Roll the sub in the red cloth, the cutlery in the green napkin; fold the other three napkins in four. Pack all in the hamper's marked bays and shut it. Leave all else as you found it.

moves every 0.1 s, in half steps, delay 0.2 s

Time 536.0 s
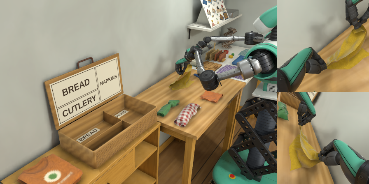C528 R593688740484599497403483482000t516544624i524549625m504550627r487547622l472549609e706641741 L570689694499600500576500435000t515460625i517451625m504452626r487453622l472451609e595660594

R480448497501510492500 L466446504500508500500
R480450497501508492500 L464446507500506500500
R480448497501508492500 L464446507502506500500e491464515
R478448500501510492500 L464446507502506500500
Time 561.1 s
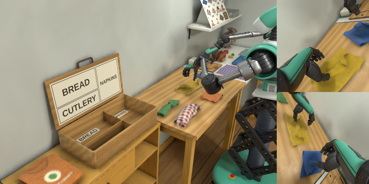C528 R639695747499600501400499504030t515524624i521569626m504570625r488570621l473572609e747633742 L596708707496600507550508414060t515491624i521416626m504416625r488415622l473413609e602671598

R540494505500484498500 L545524519504506502500
R530496504500484498500 L531524514504506502500
R522498500498488500500 L517524509
R516500499498492500500 L506522504502500502500
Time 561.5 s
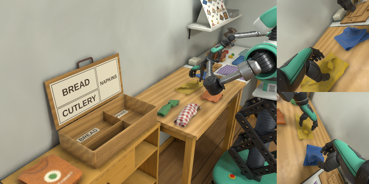C528 R649693748499600501400500493030t515524624i521569626m504570625r488570621l473572609e754632739 L607713711495599510547511412060t515491624i521416626m504416625r488415622l473413609e606675601

R512500497 L502522502
R510500497500496498500 L500524502
R508500499500494498500 L500524502
R506500500 L502522500
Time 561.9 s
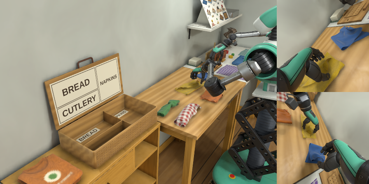C528 R652693748499600500401499487030t515524624i521569626m504570625r488570621l473572609e757632738 L609718713494599511546512412060t515491624i521416626m504416625r488415622l473413609e608677601

R504500500500498500500 L500514498
hold
L500500500
hold
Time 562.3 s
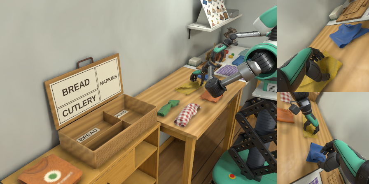C528 R653693748500600500401500485030t515524624i521569626m504570625r488570621l473572609e757632738 L609722713494599511546513412060t515491624i521416626m504416625r488415622l473413609e609678601

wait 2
L496496506502500502500
L491494515504500502500
L489494519506500504500e497492510
L488496521506500504500
